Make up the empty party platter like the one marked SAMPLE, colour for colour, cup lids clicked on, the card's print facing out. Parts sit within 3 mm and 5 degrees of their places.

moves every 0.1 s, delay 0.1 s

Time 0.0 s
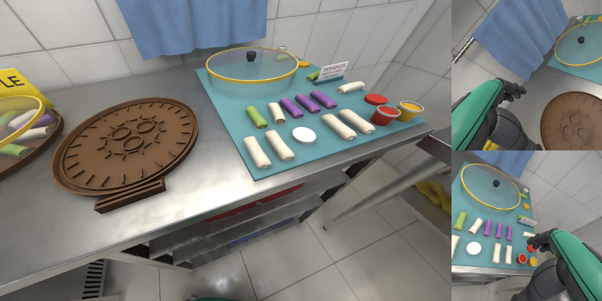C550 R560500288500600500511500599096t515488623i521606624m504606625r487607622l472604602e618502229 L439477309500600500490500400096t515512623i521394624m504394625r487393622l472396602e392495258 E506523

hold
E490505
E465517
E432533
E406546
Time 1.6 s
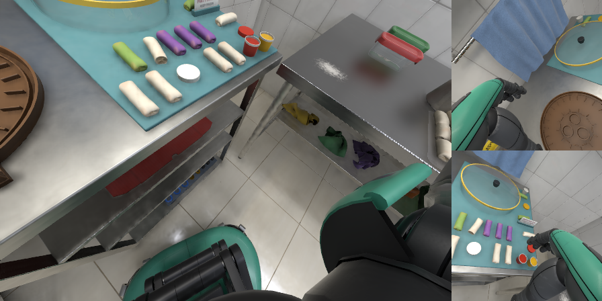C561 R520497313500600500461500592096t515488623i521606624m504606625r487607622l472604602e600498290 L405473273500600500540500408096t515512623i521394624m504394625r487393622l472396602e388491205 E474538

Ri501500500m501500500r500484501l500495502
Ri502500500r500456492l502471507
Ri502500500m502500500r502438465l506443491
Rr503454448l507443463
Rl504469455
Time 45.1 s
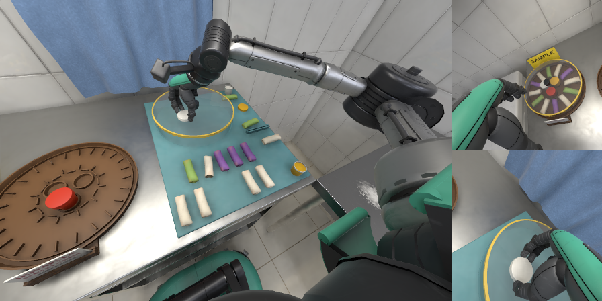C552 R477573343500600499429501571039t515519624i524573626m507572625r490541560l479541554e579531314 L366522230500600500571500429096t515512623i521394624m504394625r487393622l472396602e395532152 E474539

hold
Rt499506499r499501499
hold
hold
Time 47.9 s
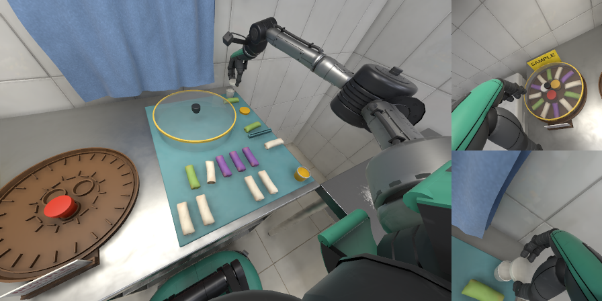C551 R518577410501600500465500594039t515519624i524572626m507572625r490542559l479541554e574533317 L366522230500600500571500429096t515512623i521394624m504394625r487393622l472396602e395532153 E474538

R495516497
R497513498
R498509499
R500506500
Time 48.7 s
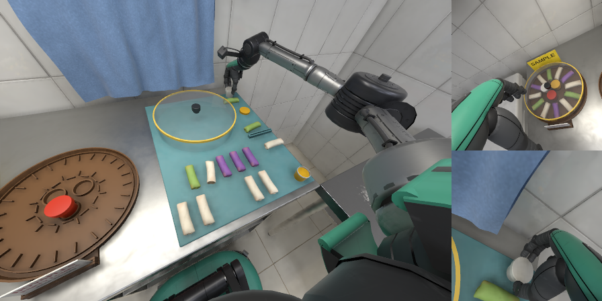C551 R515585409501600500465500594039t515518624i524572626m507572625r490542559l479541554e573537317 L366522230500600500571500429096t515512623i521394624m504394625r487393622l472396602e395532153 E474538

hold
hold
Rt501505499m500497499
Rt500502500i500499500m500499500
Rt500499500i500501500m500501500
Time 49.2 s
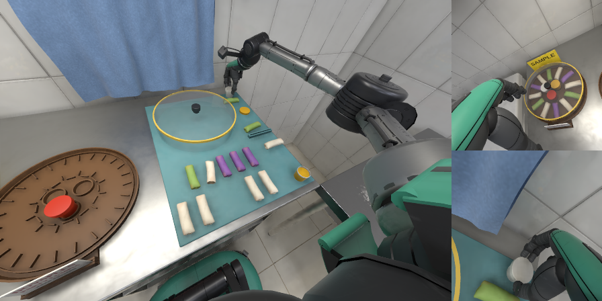C551 R515585409500600501465500594039t515518624i524572626m507572625r490542559l479541554e573537317 L366522230500600500571500429096t515512623i521394624m504394625r487393622l472396602e395532153 E474538

R501501500t500499500i500502500m500502500
Rt500498500i500502500m500502500
Rt500498500i500503500m500503500
Rt500497500i500503500m500503500
Rt500499500i500504500m500504500r500500502l500500502
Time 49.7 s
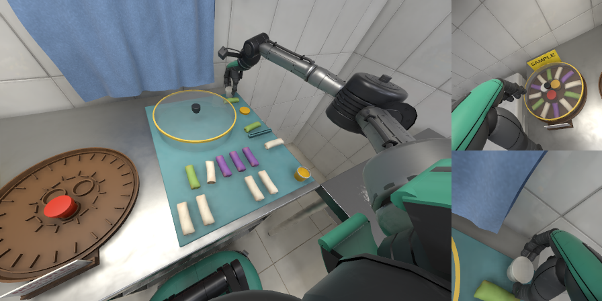C551 R515586409500600500465500594044t515516624i524575626m507575625r490542559l479541554e573537316 L366522230500600500571500429096t515512623i521394624m504394625r487393622l472396602e395532153 E474538

hold
Ri500501500
Rr500500502l500500502
R500498499
R501496499r500500502
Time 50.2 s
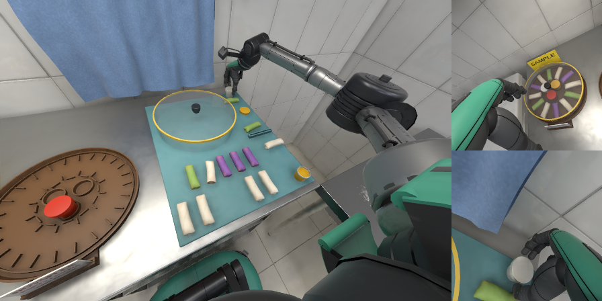C551 R515586409500600500465500594049t515515624i524578626m507579625r490542561l478541556e573537316 L366522230500600500571500429096t515512623i521394624m504394625r487393622l472396602e395532153 E474538

R501494499r500500502l500500501
R500493499
R500493499l500500501
R501494498r500499501
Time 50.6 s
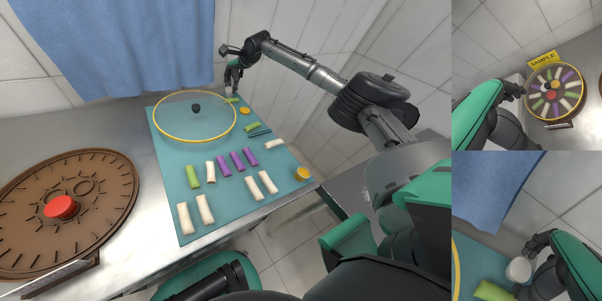C551 R515583408500600500465500594049t515515624i524578626m507579625r490542564l478541557e574536316 L366522230500600500571500429096t515512623i521394624m504394625r487393622l472396602e395532153 E474538

Rl501499501
Rr500499501
Rr500499501
Rl500499501
Rt500503500i500497500m500497500
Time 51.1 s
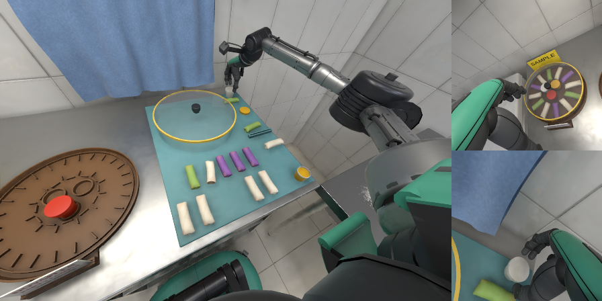C551 R516582408500600500465500594049t515515624i524578626m507579625r490540566l478539559e575536316 L366522230500600500571500429096t515512623i521394624m504394625r487393622l472396602e395532153 E474538

Rt500509500i500491500m500492500
Rt500512500i500488500m500488500l501500500
Rt500511500i500487500m500488500
Rt500509500i500494500m500495500
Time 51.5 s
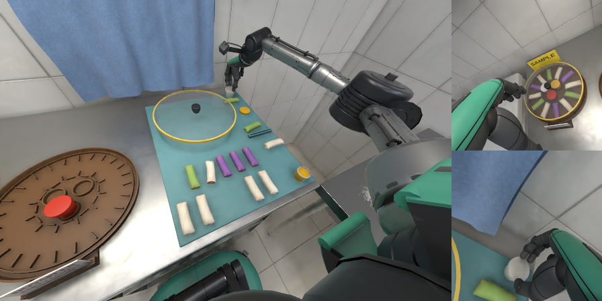C551 R516582408500600500465500594029t515524624i524568626m507569625r490540566l479539559e575536316 L366522230500600500571500429096t515512623i521394624m504394625r487393622l472396602e395532153 E474538

Rt500503500i500496500m500495500
Rt500503500
Rt500502499i500496499m500498499
Rt501510497i499494498m499496498r500500498l500500498
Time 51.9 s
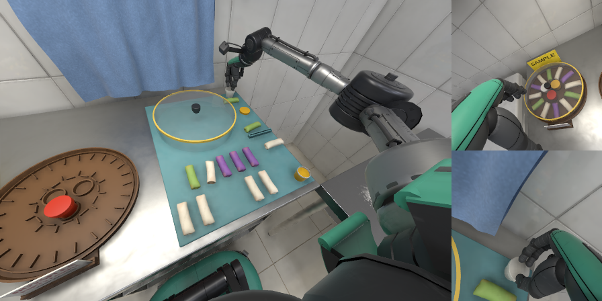C551 R516582408500600500465500594017t515530624i524562626m507562625r490540566l479539559e575536316 L366522230500600500571500429096t515512623i521394624m504394625r487393622l472396602e395532153 E474538

R500502500t500501500i500499500m500499500r500500501l500500501
R500504500t500504500i500499500m500497500r500500499l500500499
R500506500t501507498i499497499m500496499r500500497l500500498
R500508500t500497501i500503501m500501501r500500501l500500501
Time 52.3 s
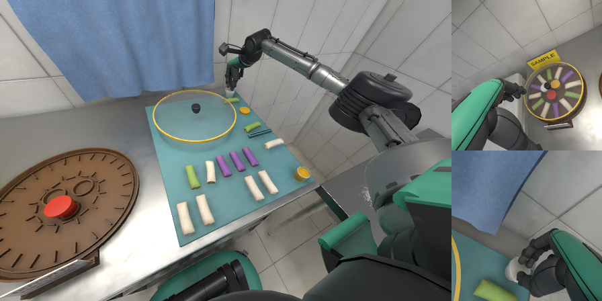C551 R515583408500600500465500594010t515535624i523559625m506560624r490540565l479539559e574536316 L366522230500600500571500429096t515512623i521394624m504394625r487393622l472396602e395532153 E474538

R500511500m500503501r500500502
R501513500t499492502i501506501r500500502
R501515500t499491502i501507501m500504501
R501517500t499490503i502508502m500505502
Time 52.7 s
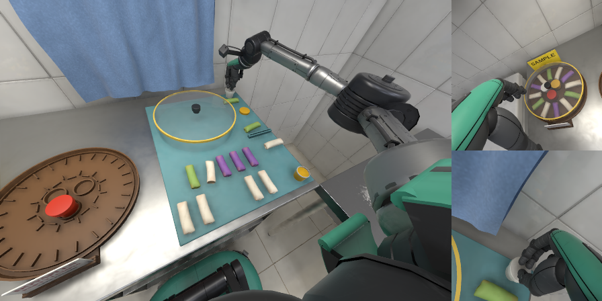C551 R515583409499600502465498594006t515538622i523558624m506559624r490540566l478539560e574537317 L365522230500600500571500429096t515512623i521394624m504394625r487393622l472396602e395532154 E474538

Rt499488503
Rt499487504i502508503m500505503
Rt499486504m501505503
Rt499485503i502508502m501506502
Rt499484503i501508502m501506502
Rt499483503i501509502
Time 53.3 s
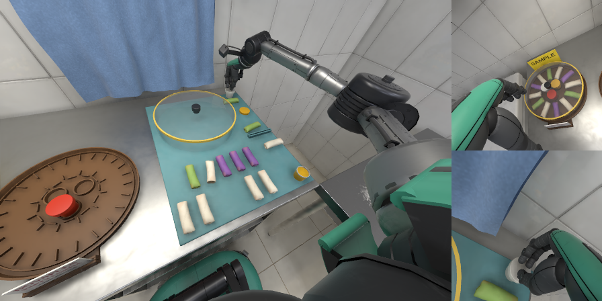C551 R515583409499600502465498594008t515537623i524560625m506561625r490540566l478539560e574537317 L365522230500600500571500429096t515512623i521394624m504394625r487393622l472396602e395532154 E474538

R502512499t499482503
R502506499t499482503
R501502500t499483503e501495500
R501498500t500491501i501508501m500505502
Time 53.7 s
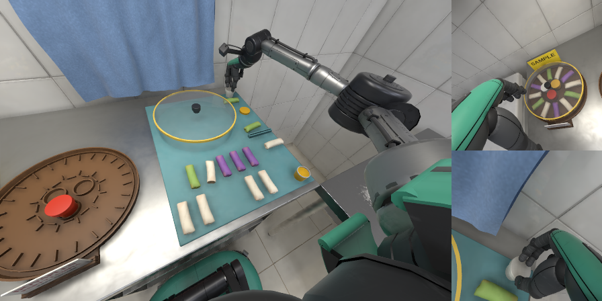C551 R515583408500600501465499594027t514523626i524565626m507565626r490540566l478539560e575536316 L366522230500600500571500429096t515512623i521394624m504394625r487393622l472396602e395532153 E474538

R501497500t501500499i501513500m499511501
Rt501498498i500516499m499517500
R500499501t500495498i499509498m499513498
Rt500495499i499502499m500505498
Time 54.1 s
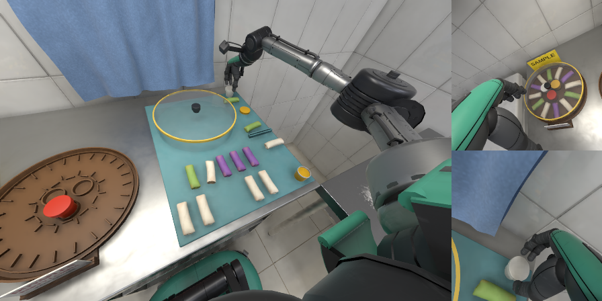C552 R516582408500600500465500594046t515518625i525580626m506579627r490540566l478539560e575535316 L366522230500600500571500429096t515512623i521394624m504394625r487393622l472396602e395532153 E474538

R499501501m500499499
Ri500498500
R500501500
hold
R501504500
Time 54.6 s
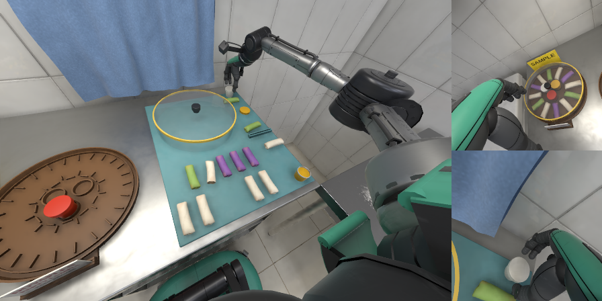C552 R515582408500600500465500594050t515514624i524579625m506580625r490540566l478539560e574535316 L366522230500600500571500429096t515512623i521394624m504394625r487393622l472396602e395532153 E474538

R500508500
R500509500
R500507500
R500504500
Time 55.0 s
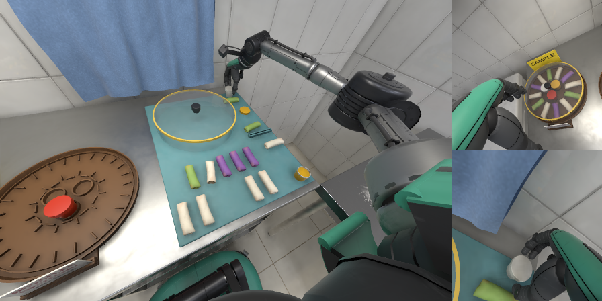C552 R515585408500600500465500594050t515514624i524579625m506580625r490540566l478539560e574536316 L366522230500600500571500429096t515512623i521394624m504394625r487393622l472396602e395532153 E474538

hold
hold
Rt500502500i500498500m500498500
Rt500505500i500495500m500495500
hold
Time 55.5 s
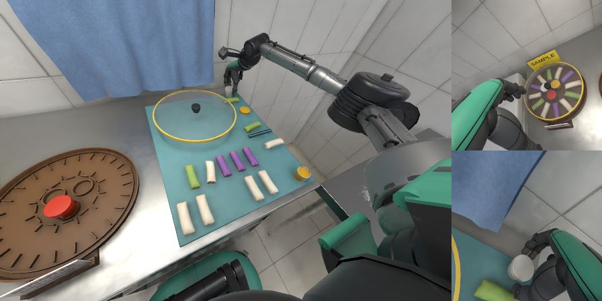C551 R515586408500600500465500594048t515515624i524578625m506579625r490540566l478539560e574536316 L366522230500600500571500429096t515512623i521394624m504394625r487393622l472396602e395532153 E474538

Rt500504500i500495500m500495500
Rt500504500i500495500m500495500
Rt500499500i499500500m500495500
Rt500502500i499500500m501500500
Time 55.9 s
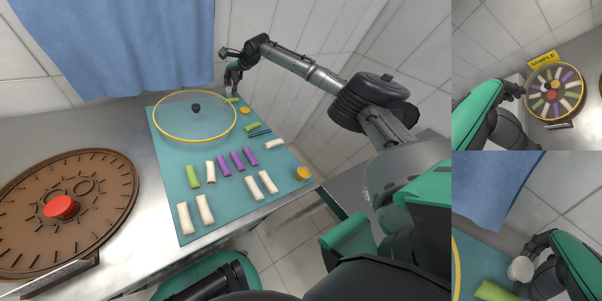C551 R515586408500600500465500594040t515518625i524573625m506573625r490540566l478539560e574536316 L366522230500600500571500429096t515512623i521394624m504394625r487393622l472396602e395532153 E474538

Rt501507499i499498500m500499499r500500499l501500499
Rt501510499i500496500m500498499r500500497l501500497
Rt500507499
Rt500507499m500496499r500500497l501500497
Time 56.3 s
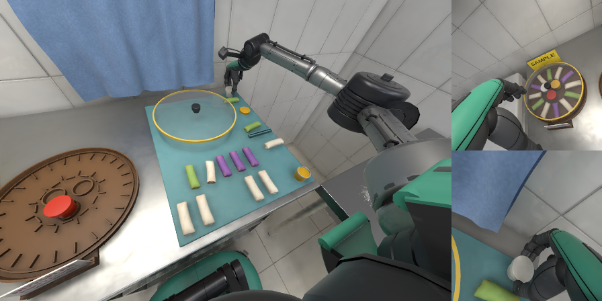C551 R515586408500600500465500594039t515520624i524574626m506573625r490540564l479539558e574536316 L366522230500600500571500429096t515512623i521394624m504394625r487393622l472396602e395532153 E474538

R500497499i499496499r500500497l501500497
R500494499t501508499
R500490500r500500497l500500498
R500488500i500496499r500501497l500500498
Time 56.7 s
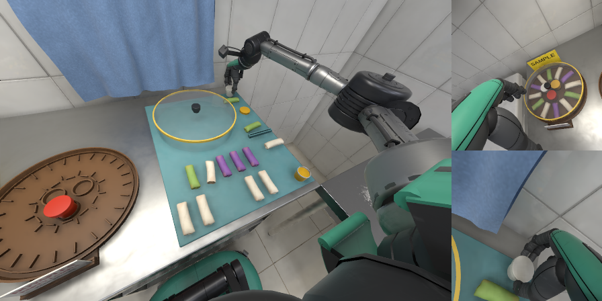C552 R515584408500600500465500594039t515520625i523573625m506573625r490540561l479539555e574536316 L366522230500600500571500429096t515512623i521394624m504394625r487393622l472396602e395532153 E474538

R500491500i500495499l500501498
Rt500509498r500501498l500501498
Rr500501498
Rm500496499l500501499
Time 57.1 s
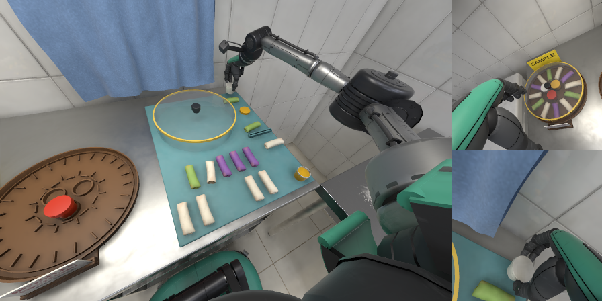C551 R515581408500600500465500594038t515520624i524573625m506573625r490541558l479540552e574535316 L366522230500600500571500429096t515512623i521394624m504394625r487393622l472396602e395532153 E474538

Rr499501499l500501499
Rt501509499r499501499
R497495496500499500500t501510499r500502499l500501499
R493488491500498500500
R486480483500497500500
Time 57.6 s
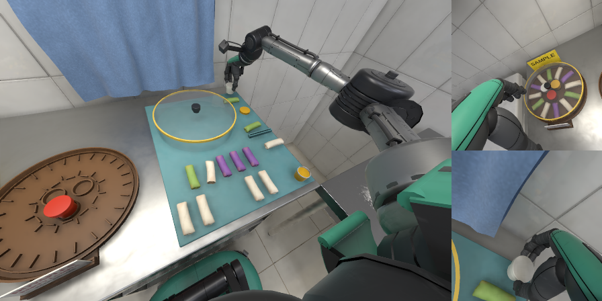C552 R515581408500600500465500594038t515520624i524573625m506573625r490542556l478541551e574535316 L366522230500600500571500429096t515512623i521394624m504394625r487393622l472396602e395532153 E474538

R480473475500495499500t501510498i499495499m500495499
R473469467500492499500
R467468460500490500500e505488498
R463473455499488500500e502489499
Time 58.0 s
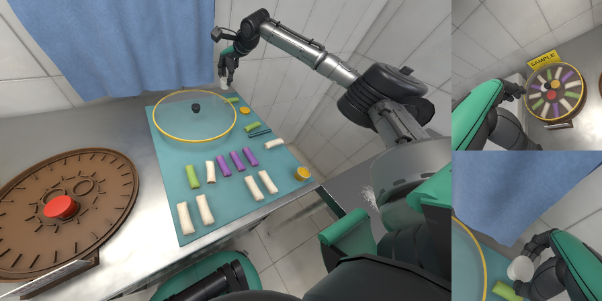C552 R506570398501600501458500591038t515520624i524573625m506573625r490543556l478542551e577532316 L366522230500600500571500429096t515512623i521394624m504394625r487393622l472396602e395532153 E474538

R462479453499486500500t501512498i500494499m500494498e499492500
R460486451499485500500e495495502
R459489451500483500500e492497503
R458494450499482500500e488499504
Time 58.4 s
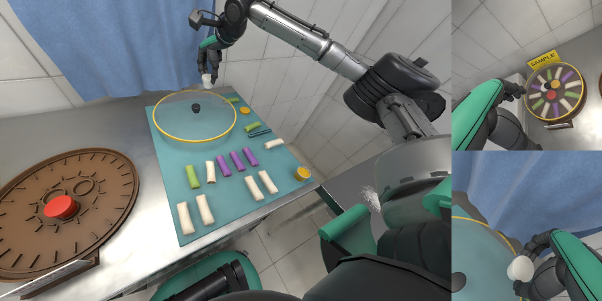C551 R490561378501600501441499581038t515520624i524573625m506572625r490543556l478542551e577528315 L366522230500600500571500429096t515512623i521394624m504394625r487393622l472396602e395532153 E474538

R458497450499481500500e486499504
R459501450499480500500e483500505
R459503450500480500500e481502505
R459505451500480500500e478503505
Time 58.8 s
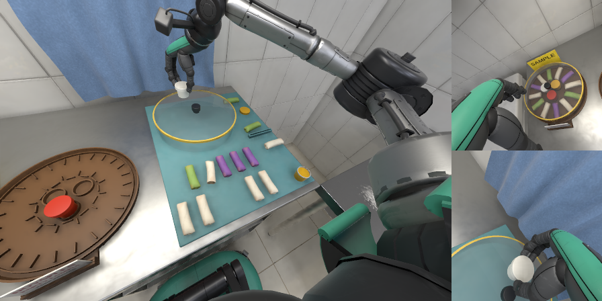C551 R472559357501600501421500561038t515520624i524573625m506572625r490543556l478542551e571528317 L366522230500600500571500429096t515512623i521394624m504394625r487393622l472396602e395532153 E474538

R459507451499480500500e474503505
R459509451499480500500e472504504
R459510451500481501500e468505503
R459510451500482501500e466505502
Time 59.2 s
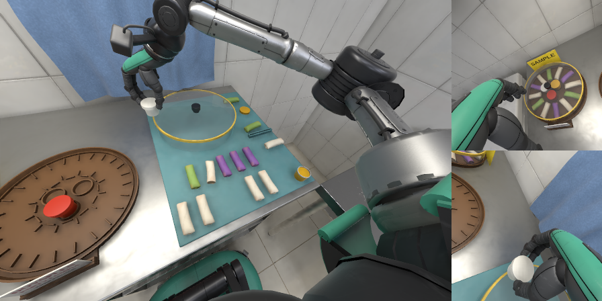C552 R454563336501600501406501535038t515520624i524573625m506572625r490543556l478542551e560529319 L366522230500600500571500429096t515512623i521394624m504394625r487393622l472396602e395532153 E474538

R460512451499482500500e463506500
R460511452500483500500e460506497
R459512452500484501500e460506495
R460515452500485501500e458507492
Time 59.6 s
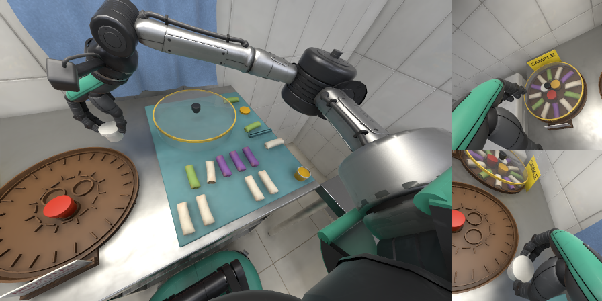C551 R436568315501600501400501509038t515520624i524573625m506572625r490543556l478542551e543531319 L366522230500600500571500429096t515512623i521394624m504394625r487393622l472396602e395532153 E474538

R461517453500486501500e458509489
R463515457500489501500e460507486
R468515462500491501500e465507486
R476512471500494501500
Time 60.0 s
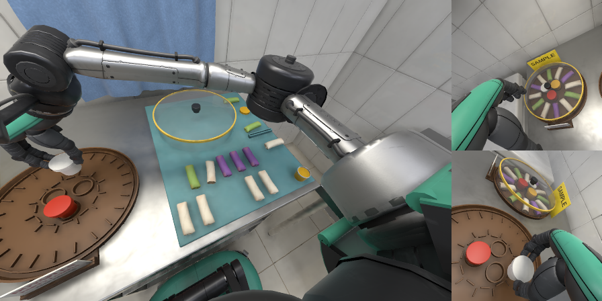C551 R419574295500600501401500488038t515520624i524573625m506572625r490543556l478542551e525534315 L366522230500600500571500429096t515512623i521394624m504394625r487393622l472396602e395532153 E474538

R483510480500496500500
R490505489
R496502495
R500500499
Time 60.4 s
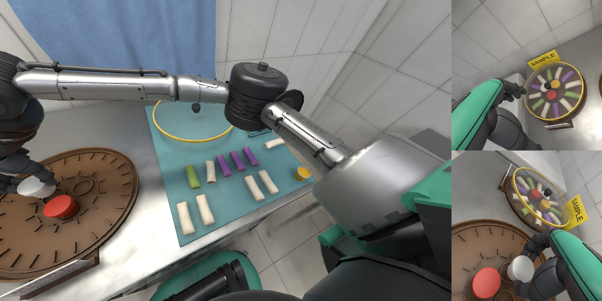C552 R411578285501600501402501481038t515520624i524573625m506572625r490543556l478542551e516536310 L366522230500600500571500429096t515512623i521394624m504394625r487393622l472396602e395532153 E474538

R501500501500500501500
hold
hold
hold
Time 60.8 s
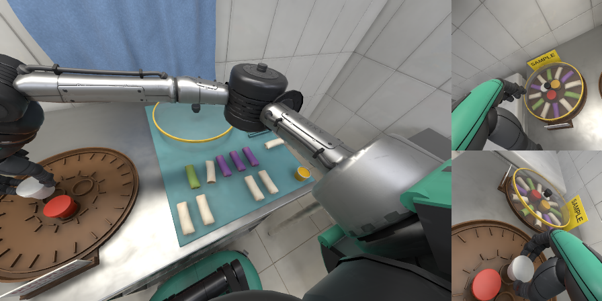C552 R410579285500600501402500481038t515520624i524573625m506572625r490543556l478542551e516536310 L366522230500600500571500429096t515512623i521394624m504394625r487393622l472396602e395532153 E474538

R500500499
R500505500499500500500
R500510500
R501513501
R501512501
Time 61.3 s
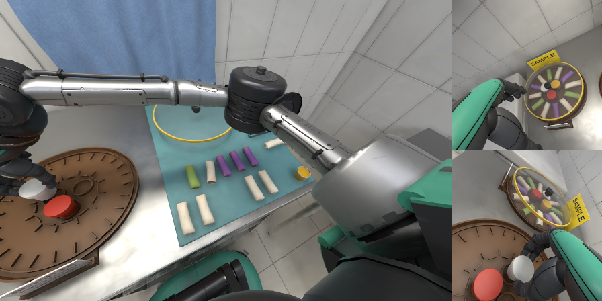C552 R410581285500600500402500481038t515520624i524573625m506572625r490543556l478542551e516537310 L366522230500600500571500429096t515512623i521394624m504394625r487393622l472396602e395532153 E474538

R500509500
R500505500t501509498i499495499m500496499
R500504500t500503500i500498500m500499500
R500503500t500499500i500501500m500501500
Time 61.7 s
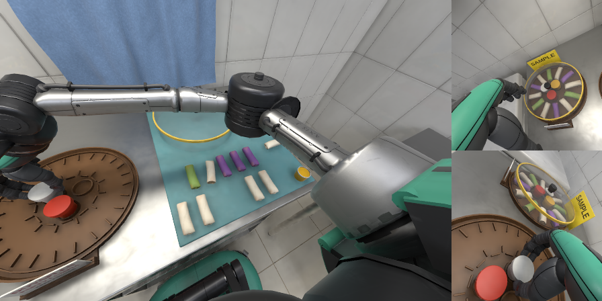C552 R410585285500600500402500481038t515520624i524573625m506572625r490543556l478542551e516539310 L366522230500600500571500429096t515512623i521394624m504394625r487393622l472396602e395532153 E474538

Rt500499500i500502500m500501500
Rt500499500i500502500m500502500
Rt500498500i500503500m500503500
Ri500502500m500502500
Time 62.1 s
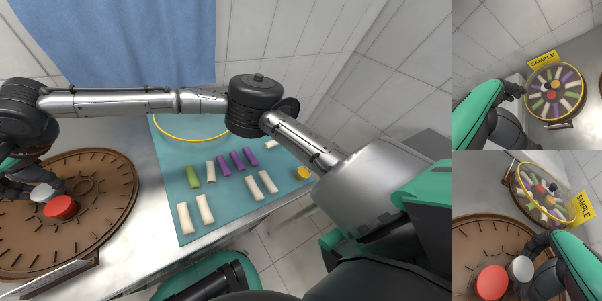C552 R410586285500600501402500481042t515518624i524575625m506574625r490543556l478542551e516540310 L366522230500600500571500429096t515512623i521394624m504394625r487393622l472396602e395532153 E474538

Rm500502500
Rr500499502l500499501
R500498500r500498506l501498505
R500489500r500498505l500498504
R502481501r500497504l501499506
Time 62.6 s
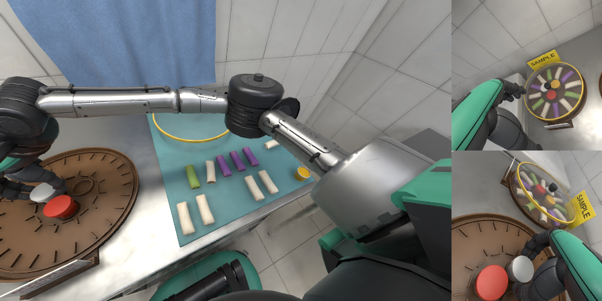C552 R410585285500600500402500481046t515516624i524577625m506577625r490541560l478540554e516540310 L366522230500600500571500429096t515512623i521394624m504394625r487393622l472396602e395532153 E474538

R508479505r500498503
R516482512t500498500i499503500m500503500r500499503l501500504e516490509
R528486522t500497500l500500502e528492514
R538491530i500503500e539498516
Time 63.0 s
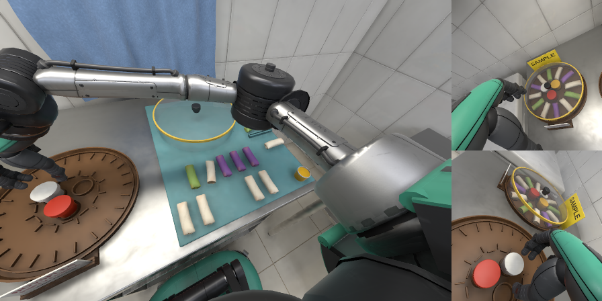C551 R415577289499600501402499481048t515515624i524578625m506579625r490539564l479539559e520536312 L366522230500600500571500429096t515512623i521394624m504394625r487393622l472396602e395532153 E474538

R545493536m500501500r500501501e546501515
R549493539e551501513
R550493540r500501501e551502509
R550494541e549502505
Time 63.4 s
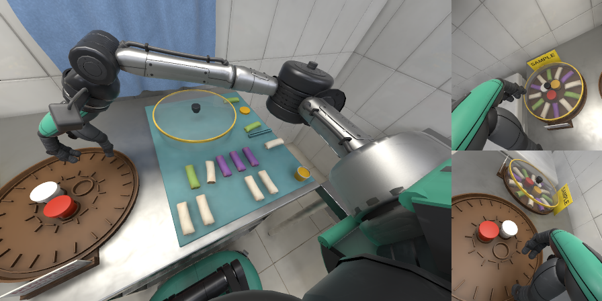C552 R434574304499600501402499482052t515513624i524580625m506580625r490540565l479539559e539536319 L366522230500600500571500429096t515512623i521394624m504394625r487393622l472396602e395532153 E474538

R550493541e547501501
R550494540e545501498
R551493540e542500495
R551493541e539500493
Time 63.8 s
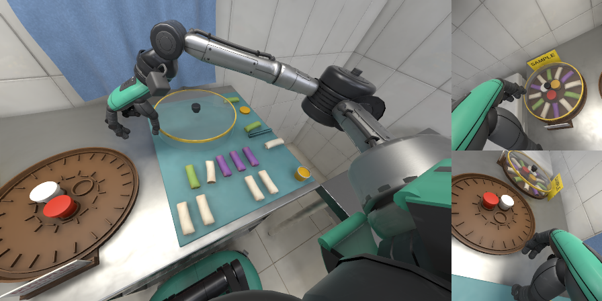C552 R456571321499600501402499482052t515513624i524580625m506580625r490540566l479539560e560536319 L366522230500600500571500429096t515512623i521394624m504394625r487393622l472396602e395532153 E474538

R550494541e535499492
R550494541e531499491
R550494541e527498491
R550495541e523498491
